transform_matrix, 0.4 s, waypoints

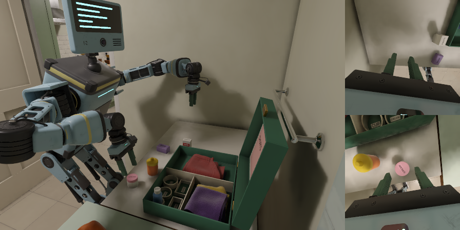R 393 -301 890, 26 -4 -97, -20 -98 -1, 62. L 614 193 1024, 0 0 -100, -35 -94 0, 31. Base. Camera 689 -949 1389, -16 92 -36, 99 17 0
right matrix: 0.946 -0.198 0.257 0.393 -0.194 -0.980 -0.040 -0.301 0.260 -0.012 -0.966 0.890; gripper: 0.062
left matrix: 0.936 -0.352 0.005 0.614 -0.352 -0.936 -0.002 0.193 0.005 0.000 -1.000 1.024; gripper: 0.031
base: 0.000 0.000 0.000

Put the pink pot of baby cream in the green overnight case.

right matrix: 0.947 -0.198 0.252 0.385 -0.195 -0.980 -0.036 -0.299 0.254 -0.015 -0.967 0.880; gripper: 0.065
